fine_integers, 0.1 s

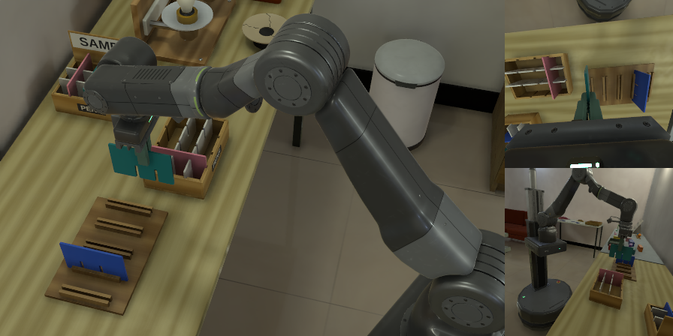R 678 120 182, -1 0 -100, -45 89 0, 3. Base. Camera -44 632 1119, 44 -50 -75, -75 -66 1
67810,11998,18209,7219,-30513,7,305,0,0,0

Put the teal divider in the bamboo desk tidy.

69567,5700,18196,7215,-30528,68,11,-16,-15,0
